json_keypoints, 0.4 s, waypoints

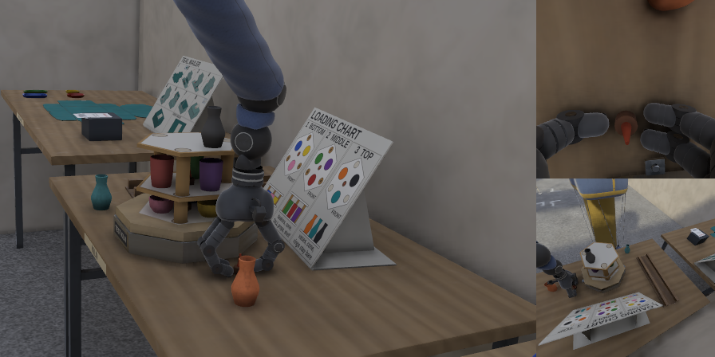R 662 -440 3, -3 0 -100, -99 14 3, 34, tips 0 -29 158, 15 28 160, -15 27 160. Base. Camera 151 -1544 507, 44 86 -25, 90 -44 7
{"arm": {"points": [665.4, -440.5, 122.9, 688.8, -444.1, 2.2, 635.6, -436.7, 3.6], "thumb": [0.0, -28.8, 158.5], "index": [15.2, 27.7, 159.8], "middle": [-15.2, 27.1, 159.9]}, "base": [0.0, 0.0, 0.000]}

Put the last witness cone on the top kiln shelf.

{"arm": {"points": [665.4, -440.4, 122.9, 683.3, -443.2, 2.3, 641.0, -437.3, 3.5], "thumb": [0.0, -23.4, 158.5], "index": [15.2, 21.3, 159.8], "middle": [-15.2, 20.4, 159.9]}}
